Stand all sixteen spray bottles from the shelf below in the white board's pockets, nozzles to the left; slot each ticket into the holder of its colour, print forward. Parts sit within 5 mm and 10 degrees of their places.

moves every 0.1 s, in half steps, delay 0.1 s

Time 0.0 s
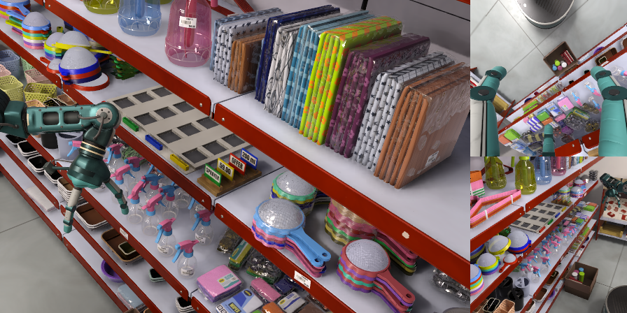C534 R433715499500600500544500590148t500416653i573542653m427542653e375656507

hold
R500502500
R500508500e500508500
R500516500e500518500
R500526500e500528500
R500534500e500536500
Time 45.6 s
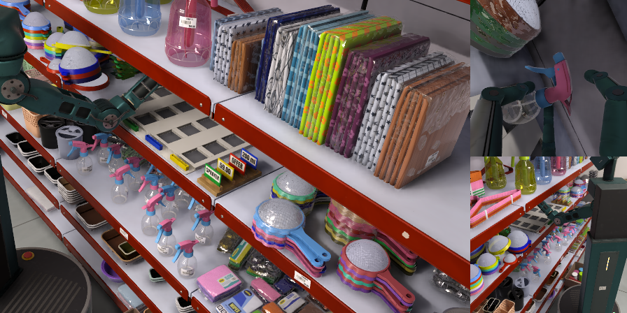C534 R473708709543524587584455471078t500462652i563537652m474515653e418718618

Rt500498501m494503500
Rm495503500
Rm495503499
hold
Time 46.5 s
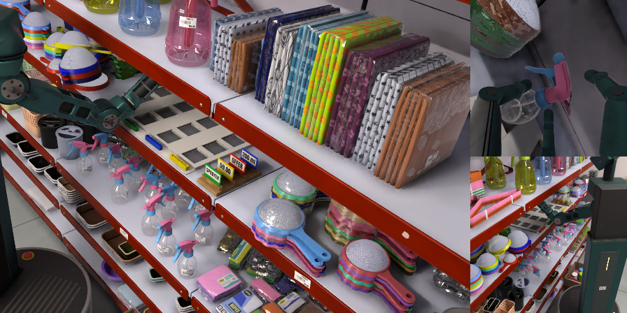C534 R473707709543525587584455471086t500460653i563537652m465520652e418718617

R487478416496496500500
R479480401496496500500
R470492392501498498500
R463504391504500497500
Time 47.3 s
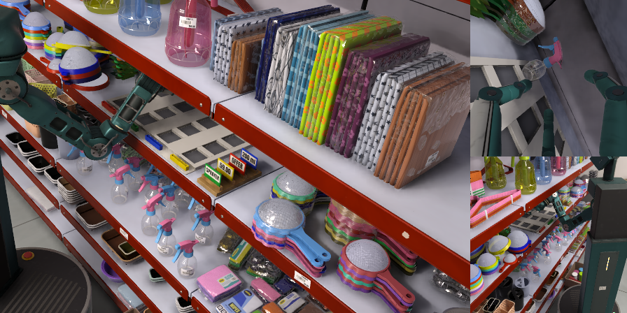C534 R461706669544521587583453470086t500460653i563537652m465520652e411738594

R450522396512506494500
R449522398510506494500
R447522397510508494500
R447524399512508494500
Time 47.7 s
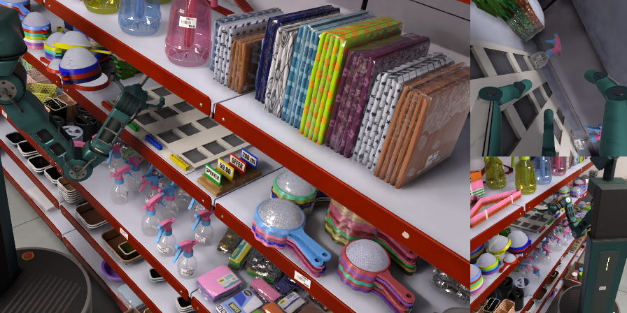C534 R451710647549513586579452463086t500460653i563537652m465520652e397749580

R447526399512508494500
R446528401512508494500
R444534404512512494500
R445544411512514494500
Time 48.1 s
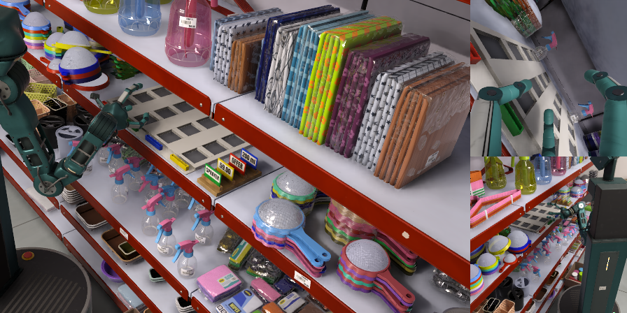C534 R440716626554504584575452454086t500460653i563537652m465520652e376756572

R449562427507516495500
R457578446504518497500
R473596469499514502500
R488610488493510505500
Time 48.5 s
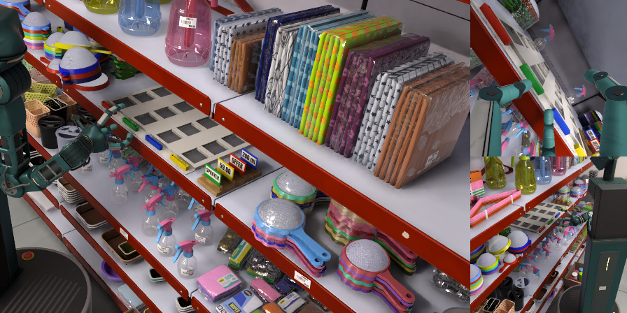C534 R430729612564499577568453444086t500460653i563537652m465520652e351757577

R498616495490504506500
R502616496489500508500
R503616499489498508500
R505614504490496506500
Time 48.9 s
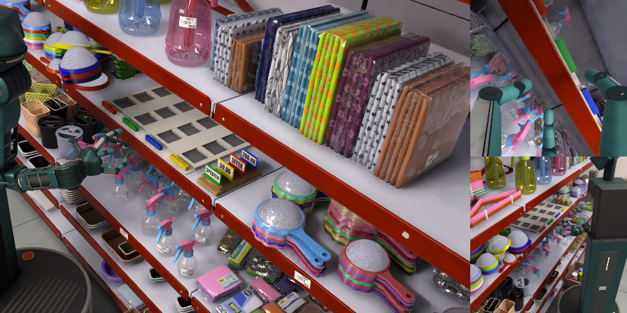C534 R430753611565506576568452445086t500460653i563537652m465520652e344755580

R511612514490496506500
R520608523488496507500
R530604534487496509500
R538598541488496507500
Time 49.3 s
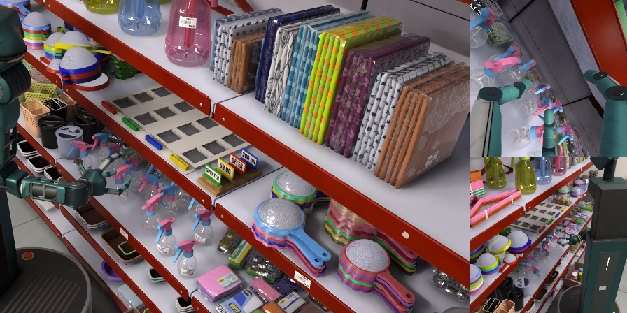C534 R433776615562514577572452451086t500460653i563537652m465520652e347756576

R538588541490496506500
R534576536490496506500
R526558528493498505500
R519542520494498504500
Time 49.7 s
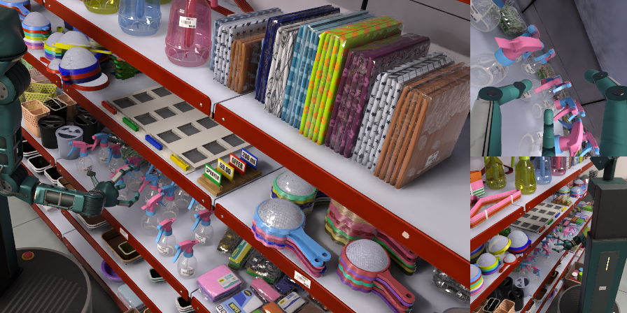C534 R440794623559522578576451456086t500460653i563537652m465520652e356757574

R510522511
hold
hold
hold
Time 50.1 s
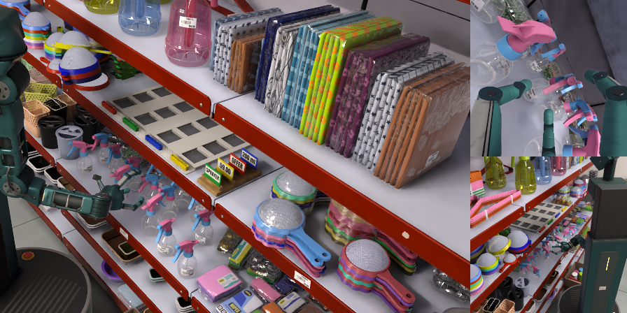C534 R442798625558524578576451457086t500460653i563537652m465520652e358757573

hold
R515500514
R533500529
R547500540
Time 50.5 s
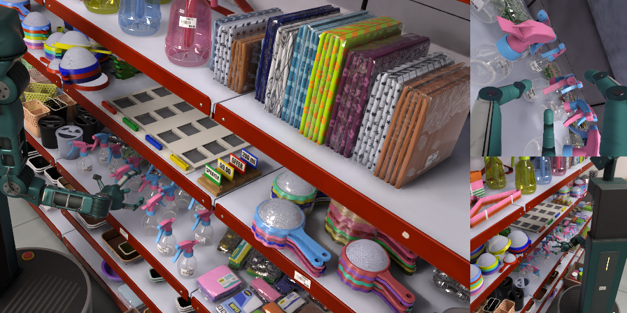C534 R444798627558524578576451457086t500460653i563537652m465520652e362757573

R551500542
R548500539
R542498533
R532498526
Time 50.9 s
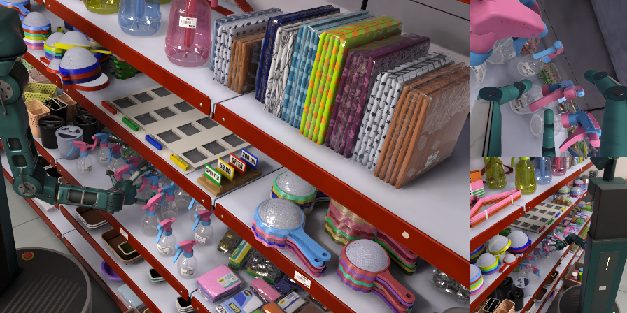C534 R454798635558524578576451457086t500460653i563537652m465520652e372757575

R522500519
R511500510
hold
hold
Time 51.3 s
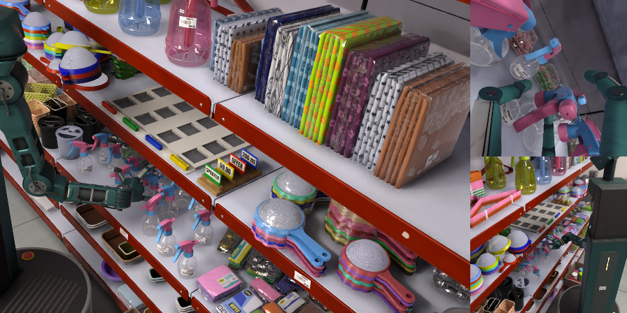C534 R458798638558524578576452457086t500460653i563537652m465520652e375756576

hold
hold
hold
R501500498
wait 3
Rt500507501m503498501
hold
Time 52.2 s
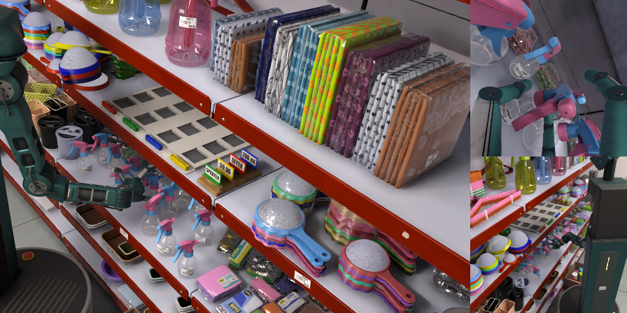C534 R458798638558524578576452457086t500460653i563537652m465520652e375756576

Rt500507500m503498501
Rt500509499m503498501
Rt500508499m503498501
Rm504498501
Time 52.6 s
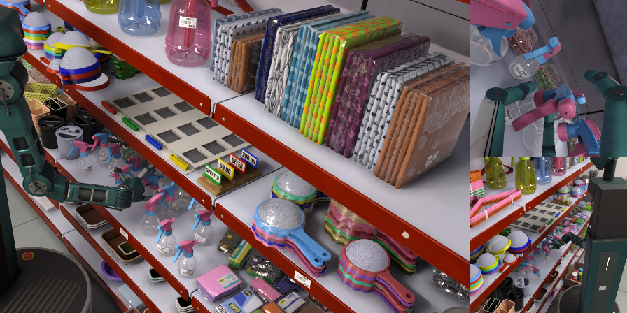C534 R458798638558524578576452457076t500470653i563537652m469518653e375756576

Rt500503500m505497500
Rm505497500
Rm506497499
Rm506497499
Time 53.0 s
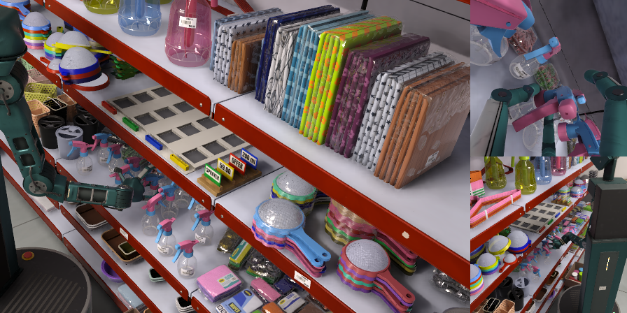C534 R458798638558524578576452457070t500474653i563537652m474515654e375756576

Rm506497499
hold
R497498496500502500500t500502499
R490488480500506500500t500503498
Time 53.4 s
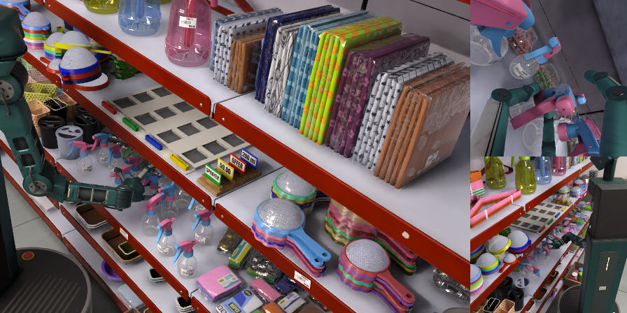C534 R458798638558524578576452457068t500473653i563537652m477514654e375756576

R478474458500508500500t500505498
R467458435502512501500t500506498
R459446420503516499500
R455440414503520499500
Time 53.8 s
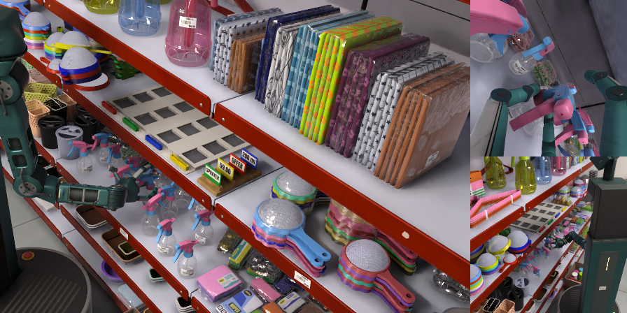C534 R453792628564524573573452452068t500475652i563537652m476514654e362757573

R454438411503520499500
R458436413503520499500
R463432416503522499500
R476424420503522499500
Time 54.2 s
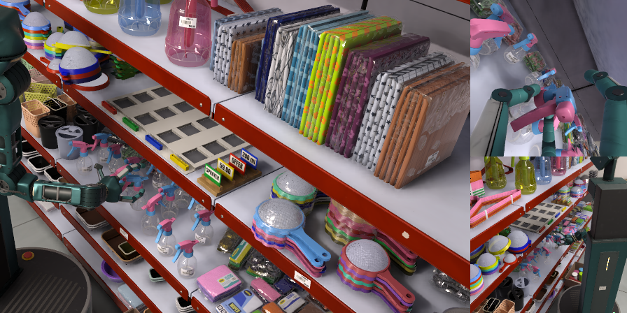C534 R444779609573523564566453441068t500475652i563537652m476514654e347756577

R491416422503522499500
R508410428502520496500
R520406436501520498500
R530402443501518498500
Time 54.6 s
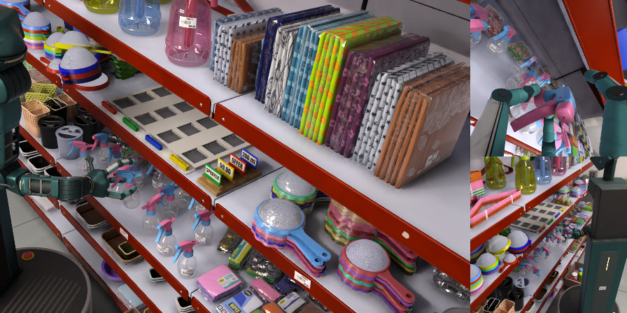C534 R443761594582522552556453432068t500475652i563537652m476514654e349756580

R537402447501518498500
R541402451500516496500
R542402454500516496500
R542402454502516496500
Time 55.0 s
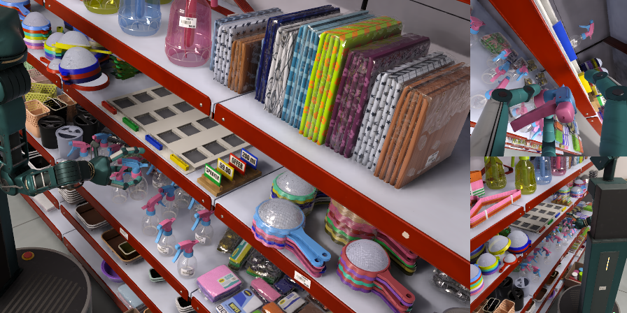C534 R451741583588521542546452426068t500475652i563537652m476514654e363757572

R542402454502516496500
R543402456502516496500
R547400463502516496500
R551400473501516498500
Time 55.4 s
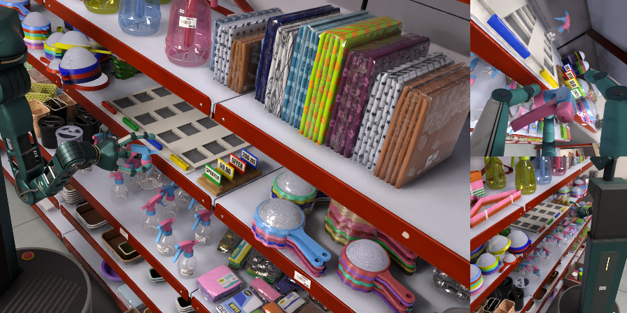C534 R460721573593519532537452420068t500475652i563537652m476514654e382753560

R555402487501516498500
R560418513500516500500
R564436542500516500500
R566458570500518500500
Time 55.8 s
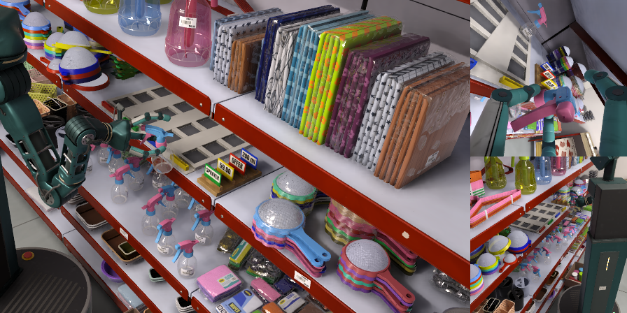C534 R472702572596519521527452417068t500475652i563537652m476514654e403744556

R567474588499520502500
R563490599499522502500
R560500602499522502500
R557508603500522500500
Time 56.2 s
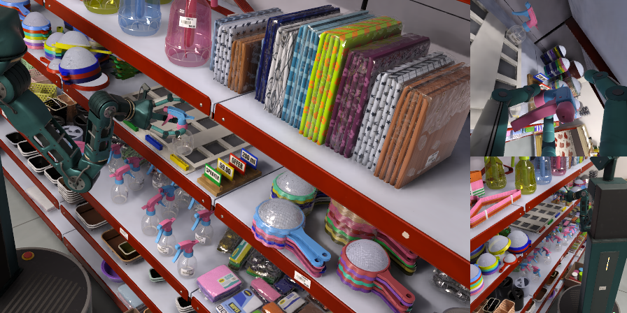C534 R485697590598520507516452414068t500475652i563537652m476514654e413740574

R556508605502522501500
R555508607501522503500
R555506607499522502500
R553504607499522502500
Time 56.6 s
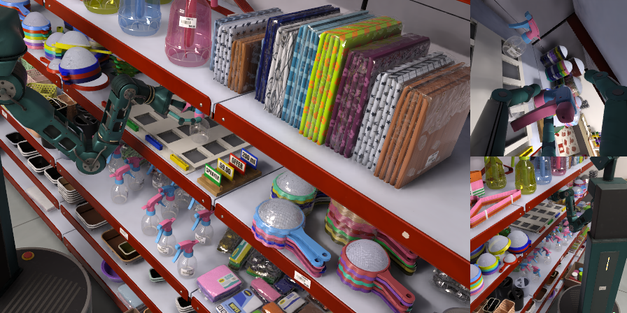C534 R497698611597521491502453412068t500475652i563537652m476514654e414736593

R552502609499522502500
R549500610498522504500
R546500611498524504500
R544504612498524504500
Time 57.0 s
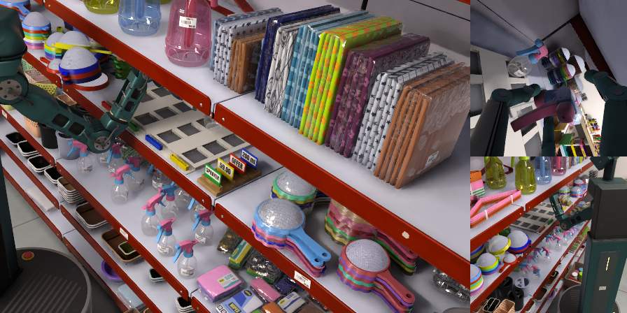C534 R508698633594523475488453413068t500475652i563537652m476514654e416725611

R543508609499522502500
R539512599497520501500
R533516584497516501500
R521518561500512500500
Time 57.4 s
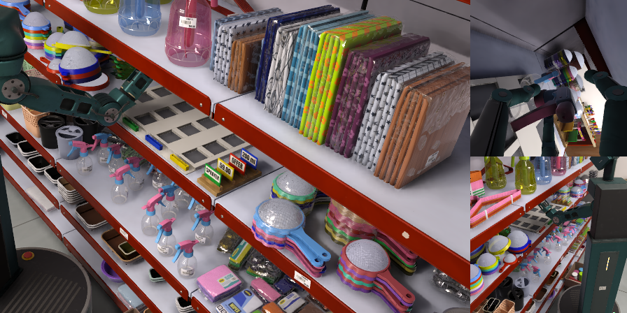C534 R516699654588524459474452416068t500475652i563537652m476514654e418707626

R514518540500506500500
R507514519
R503506504
hold
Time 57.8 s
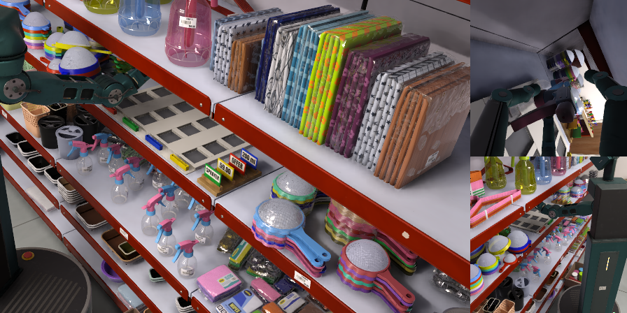C534 R518701662586524455471452417068t500475652i563537652m476514654e419701629

hold
hold
R500510500499504502500
R497518501496508503500
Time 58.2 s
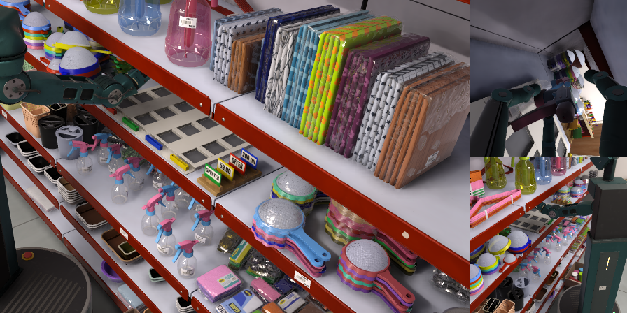C534 R518701661586524456471452417068t500475652i563537652m476514654e419701629

R496522503497508501500
R496522503497504501500
R497518501
R501514498
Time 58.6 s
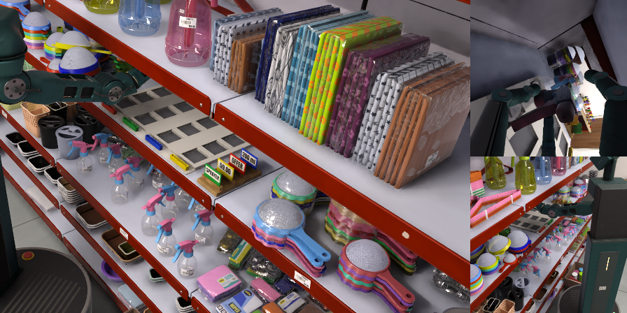C534 R518706662584524451468450420068t500475652i563537652m476514654e418700630

R506508496
R509504495
hold
R503502499
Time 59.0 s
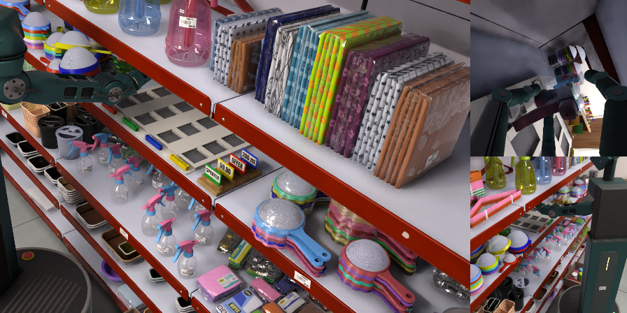C534 R519707661584524451468450420067t500476652i563537652m476514654e419700630

hold
hold
Rt500494499m495503500
Rt500496498m496502499
Rt500496498
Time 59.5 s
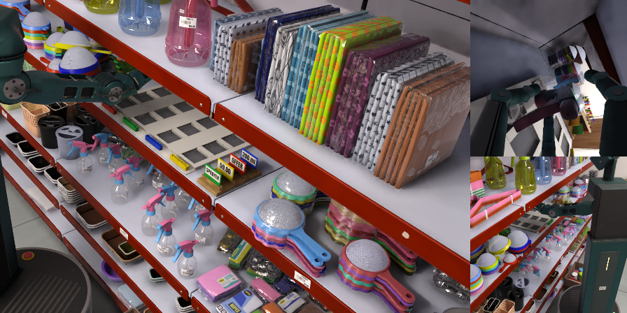C534 R519707661584525451468450420072t500472651i563537652m473516654e419700630

Rt500492500m495503499
Rt500489502
Rt500489502m495503499
Rm495503499
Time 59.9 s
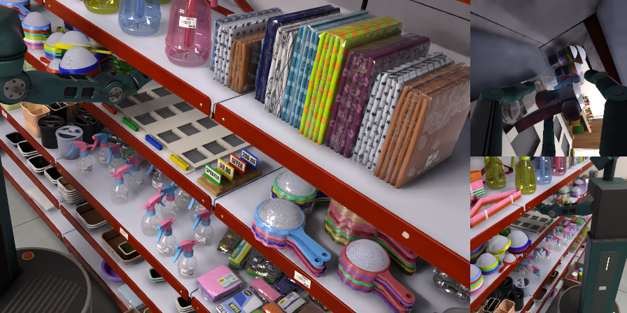C534 R519707661584524451468450420082t500462652i563537652m468518653e419700630

hold
hold
hold
hold
R481498517
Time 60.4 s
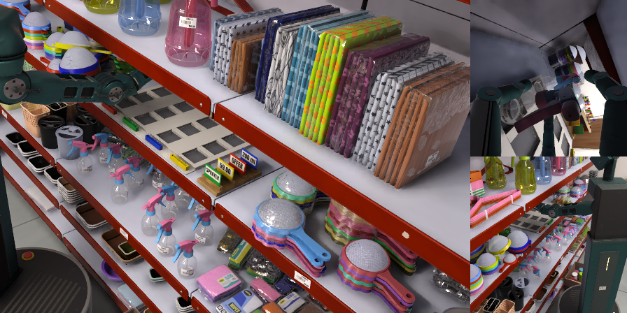C534 R519707661584524451468450420087t500459652i563537652m465520652e419700630

R459496534
R436498549
R423500549503500499500
R413500529502502501500
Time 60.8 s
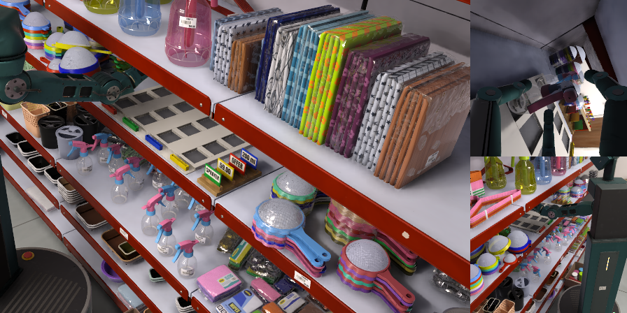C534 R510707668584525452468450420087t500459652i563537652m465520652e412702635

R406500497500504500500
R406500466500506500500
R405502448501508498500
R407502435499508497500
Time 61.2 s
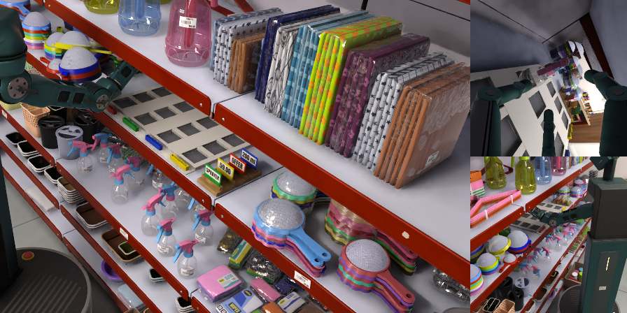C534 R490707667583525450467451419087t500459652i563537652m465520652e402718633

R409506432499508497500
R412508429497508496500
R412510429497508496500
R414512425497508496500
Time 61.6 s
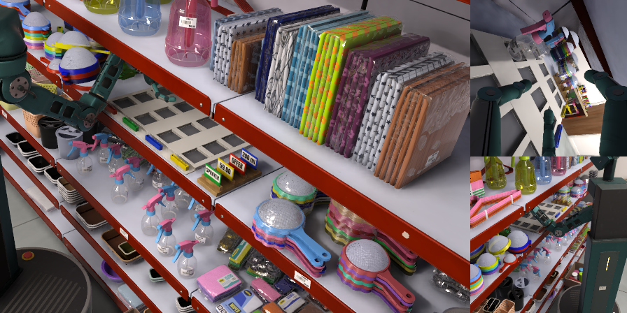C534 R472708653582523447462451421087t500459652i563537652m465520652e391732626

R417514424498508495500
R417516423
R417516423498506495500
R420516422498506495500
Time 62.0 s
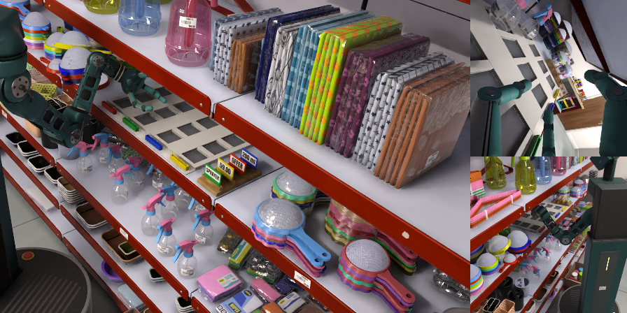C534 R454711637581521444459452423087t500459652i563537652m465520652e381743616

R420516422498506495500
R420518422
R422522422497504496500
R426534424498504495500
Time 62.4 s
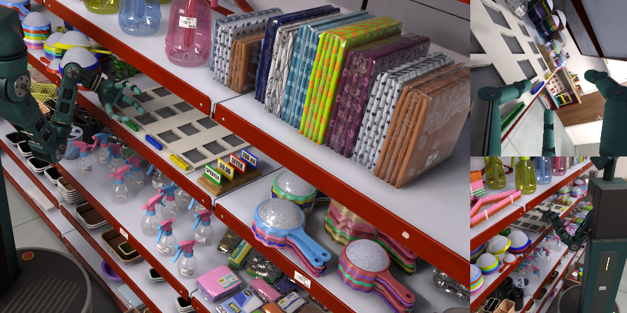C534 R437715622580518443456453424087t500459652i563537652m465520652e370751603

R433548428498504495500
R451568436497500496500
R470588448496498498500
R491602463497494501500
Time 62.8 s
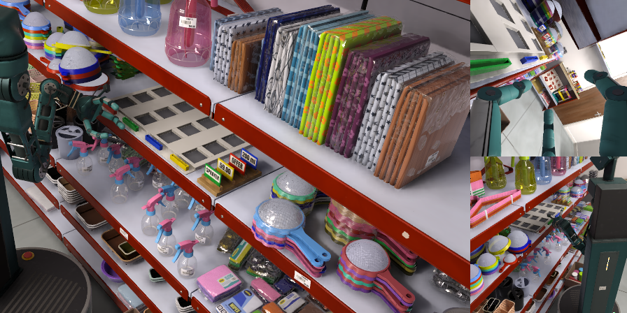C534 R425726608581514443454453424087t500459652i563537652m465520652e362757578

R507608477500490504500
R515610483500488504500
R518612486500486504500
R520610490502486505500
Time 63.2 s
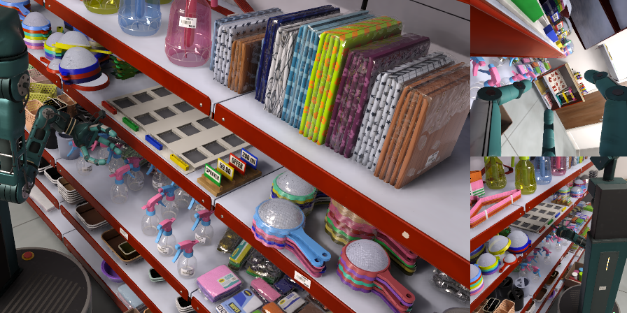C534 R426748603584515448460452422087t500459652i563537652m465520652e357756557

R525610494502488505500
R531606504503490504500
R537604511502492505500
R542600518504494506500
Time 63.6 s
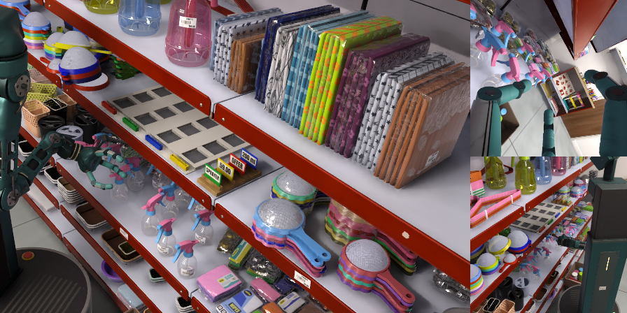C534 R432771602587518454467452419087t500459652i563537652m465520652e353754553

R545596522504494506500
R545588522502494505500
R541576517502494505500
R531558515502496505500
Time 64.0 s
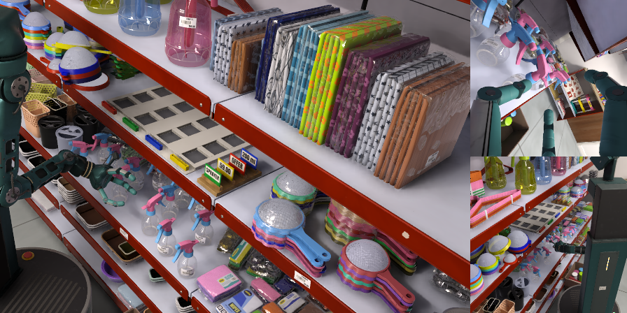C534 R442791607588522458472452417087t500459652i563537652m465520652e354756561

R522542510
R513522506501498503500
hold
hold
